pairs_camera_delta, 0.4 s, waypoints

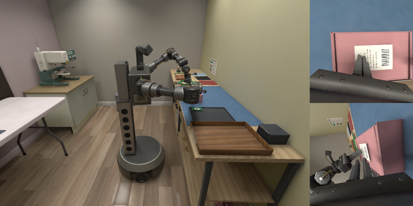R 374 -131 1388, 17 -9 98, 1 100 9, 10. L 386 -159 1540, 35 89 30, -29 41 -87, 2. Base. Camera 615, -2 -91 -42

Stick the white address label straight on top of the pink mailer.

R: position x=+0 y=-1 z=-7 rotation rx=-0.1 ry=-0.2 rz=+0.1 | L: position x=+1 y=+3 z=+2 rotation rx=+0.0 ry=-0.1 rz=+0.2 grip=+4 | base forward=+0 left=+0 turn_left=+0.0
